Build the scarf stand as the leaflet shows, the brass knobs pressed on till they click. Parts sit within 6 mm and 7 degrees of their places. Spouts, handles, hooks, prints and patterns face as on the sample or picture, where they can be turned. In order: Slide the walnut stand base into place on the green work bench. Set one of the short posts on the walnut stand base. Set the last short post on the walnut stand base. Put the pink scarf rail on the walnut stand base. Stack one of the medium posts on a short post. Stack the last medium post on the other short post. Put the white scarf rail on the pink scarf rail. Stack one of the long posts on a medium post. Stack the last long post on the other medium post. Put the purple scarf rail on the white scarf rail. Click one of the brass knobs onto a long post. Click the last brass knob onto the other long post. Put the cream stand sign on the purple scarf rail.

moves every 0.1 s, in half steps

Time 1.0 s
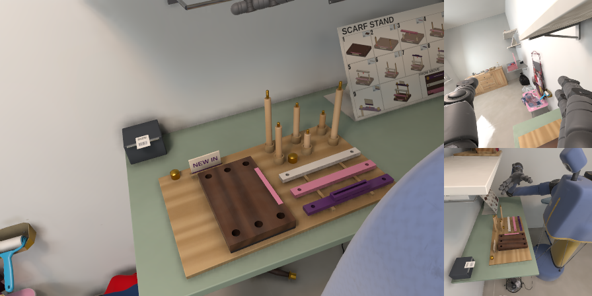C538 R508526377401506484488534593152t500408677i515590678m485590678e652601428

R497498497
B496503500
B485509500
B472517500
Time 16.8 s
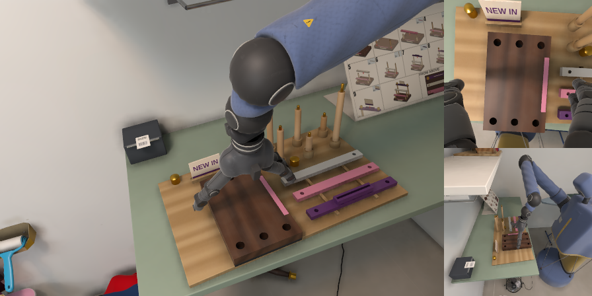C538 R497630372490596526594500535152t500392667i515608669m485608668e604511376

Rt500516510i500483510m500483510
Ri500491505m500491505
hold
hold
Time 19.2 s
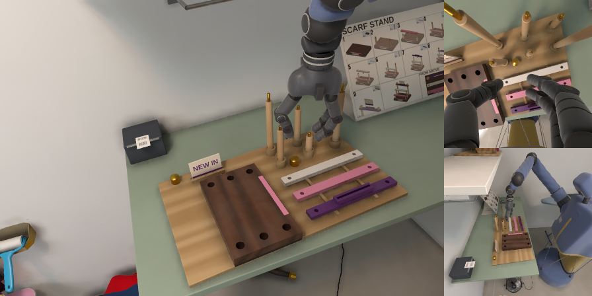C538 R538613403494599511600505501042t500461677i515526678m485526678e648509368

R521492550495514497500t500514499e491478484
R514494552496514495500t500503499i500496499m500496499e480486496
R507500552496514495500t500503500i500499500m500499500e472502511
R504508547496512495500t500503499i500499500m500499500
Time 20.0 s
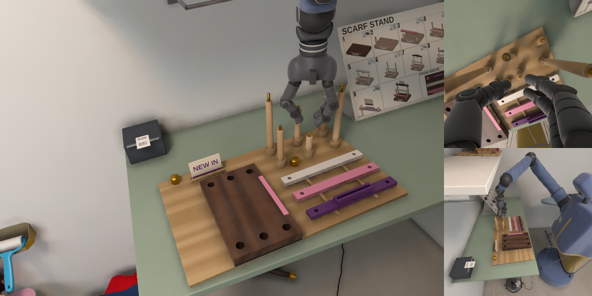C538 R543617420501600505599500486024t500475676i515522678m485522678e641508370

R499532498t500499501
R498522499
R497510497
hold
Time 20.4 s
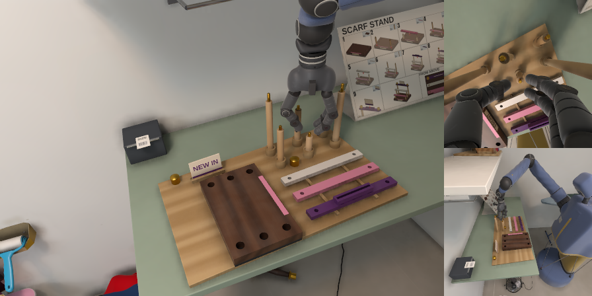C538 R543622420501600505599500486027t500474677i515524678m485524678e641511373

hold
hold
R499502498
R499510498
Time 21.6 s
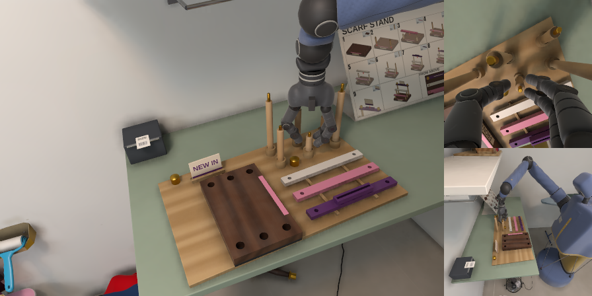C538 R543633420501600506599500486027t500474677i515524678m485524678e641516376

hold
Rt500504500i500495500m500495500
Rt500505500
Rt500505500i500494500m500494500
Rt500505500i500494500m500494500
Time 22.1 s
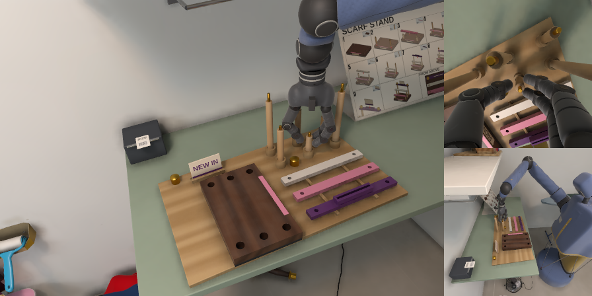C538 R543633420501600506599500486018t500479677i515519678m485519678e641516376

Rt500505500i500494500m500494500
Rt500505500i500494500m500494500
Rt500505500i500494500m500494500
Rt500500499i500494500m500499500
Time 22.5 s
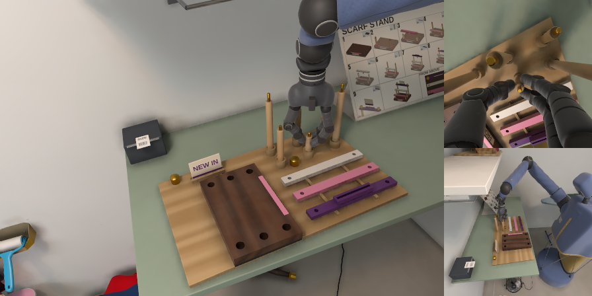C538 R543633420501600506599500486007t500484677i515513679m485513679e641516376

Rt500502499i500498499m500498499
Rt500506498i500497498m500496498
Rt500507498
R499488498i500497498
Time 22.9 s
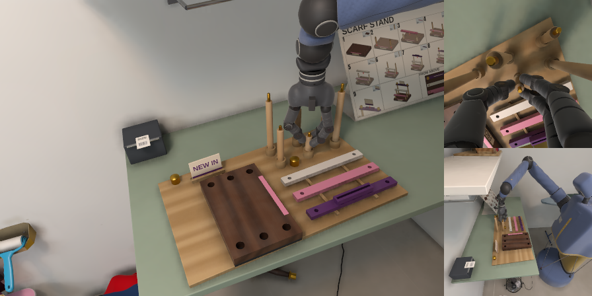C538 R543633420501600506599500486005t500484677i515512678m485513678e641516376

R499478496t500506498i500496498m500495498
R497464497
R497454497
R498456494
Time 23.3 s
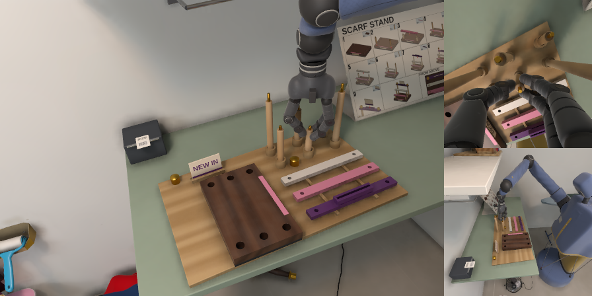C538 R543626420501600506599500486005t500485676i515512678m485513678e641513374

R497464489m500494498
R492468473501498502500i500495499
R485470458501498504500
R477470446502498506500t500506497i500495498e514488485
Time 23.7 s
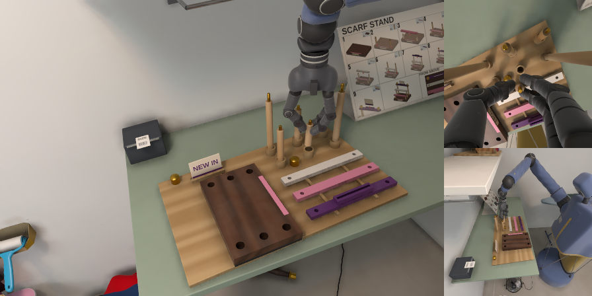C538 R542619415499600507599502487005t500485677i515512678m485513678e643510371

R467472439502498506500e509488487
R458480444501498504500e490492495
R449490455t500508497i500495498m500493497e472496504
R435500463498500499500e447496512
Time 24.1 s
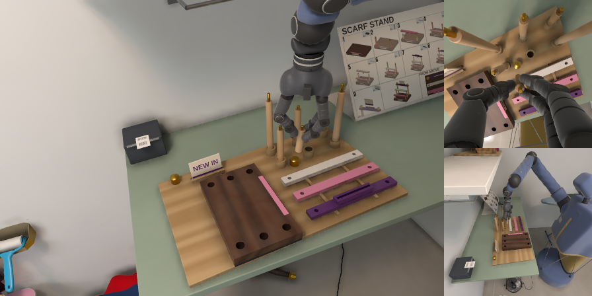C538 R533615404496600508599505488005t500485676i515512678m485512678e640506369

R420506470497502497500e426496516
R406510480e406500520
R400512488499502496500e397504519
R409512496499502496500
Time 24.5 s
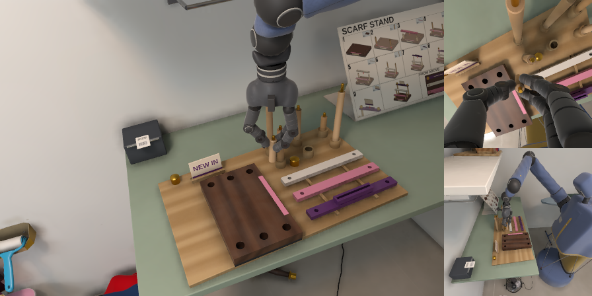C538 R513618399499600506599502487004t500485676i515512678m485512678e620505372

R423512502499502496500
R445510504
R463512501
R483512499502500499500
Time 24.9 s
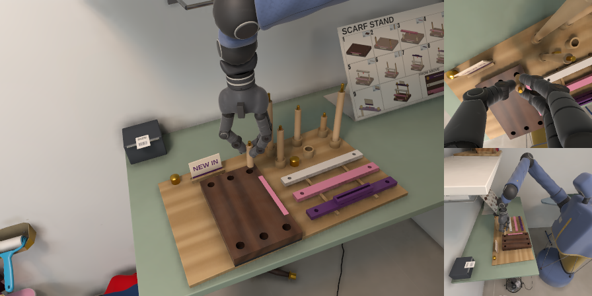C538 R501621400501600506599500486004t500485676i515512678m485512678e605508374

R493512498
R498506499
hold
hold
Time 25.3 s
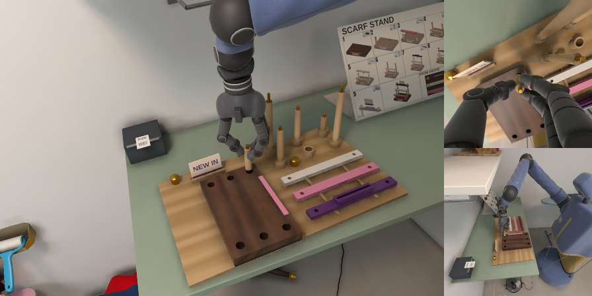C538 R500623400501600506599499486004t500485676i515512678m485512678e604508375

hold
R498502499498500499500
R498508501494500495500
R498510501
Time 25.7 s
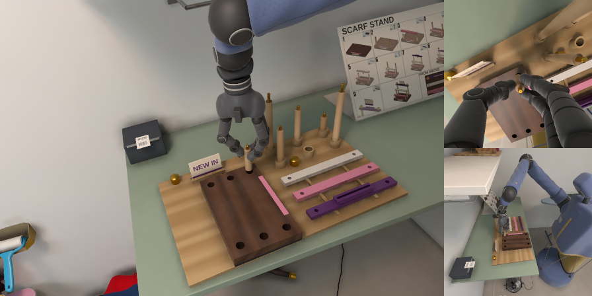C538 R500624401503600504599498486004t500485676i515512678m485512678e602509375

R498510499
R499510498499500498500
R499510498
R498510499
